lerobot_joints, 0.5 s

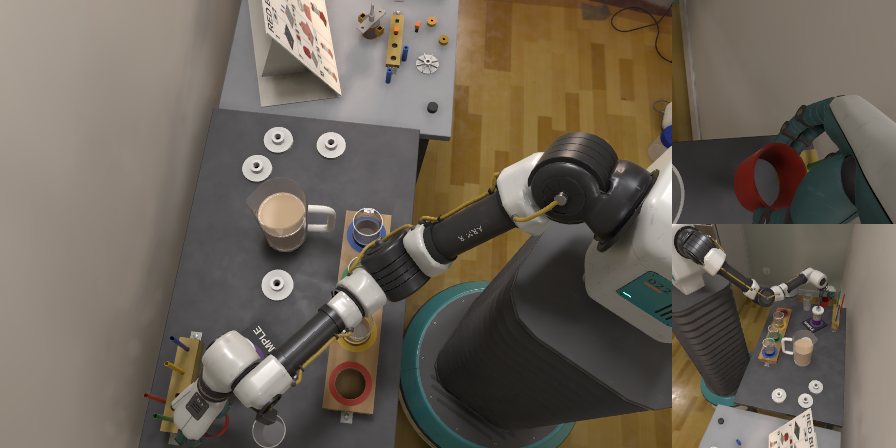R joints 27 26 68 24 -60 -2, 568 -455 99, 0 -1 -100, 99 -14 0, 53, tips 15 11 124, 24 78 125, 6 79 125, -10 42 56, -22 42 51. Torso joints 444. Base. Camera 479 -233 1275, -29 -21 -93, -59 80 0
{"j1.pos": 27.4, "j2.pos": 26.1, "j3.pos": 67.8, "j4.pos": 23.7, "j5.pos": -60.1, "j6.pos": -1.7, "grip.pos": 55, "thumb_x.pos": 15.3, "thumb_y.pos": 10.7, "thumb_z.pos": 124.3, "index_x.pos": 23.6, "index_y.pos": 78.2, "index_z.pos": 124.9, "middle_x.pos": 6.2, "middle_y.pos": 78.6, "middle_z.pos": 125.4, "ring_x.pos": -10.3, "ring_y.pos": 41.7, "ring_z.pos": 56.2, "little_x.pos": -21.8, "little_y.pos": 42.2, "little_z.pos": 50.8, "t1.pos": 444.3, "forward.pos": 0.0, "left.pos": 0.0, "turn_left.pos": 0.0}

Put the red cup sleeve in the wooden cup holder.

{"j1.pos": 15.8, "j2.pos": 34.3, "j3.pos": 90.6, "j4.pos": 34.4, "j5.pos": -69.3, "j6.pos": -0.6, "grip.pos": 39, "thumb_x.pos": 16.3, "thumb_y.pos": 22.8, "thumb_z.pos": 123.3, "index_x.pos": 23.0, "index_y.pos": 72.0, "index_z.pos": 124.1, "middle_x.pos": 6.2, "middle_y.pos": 72.0, "middle_z.pos": 124.2, "ring_x.pos": -10.1, "ring_y.pos": 43.6, "ring_z.pos": 55.3, "little_x.pos": -21.0, "little_y.pos": 41.5, "little_z.pos": 51.2, "t1.pos": 444.3, "forward.pos": -0.1, "left.pos": 0.0, "turn_left.pos": 0.0}
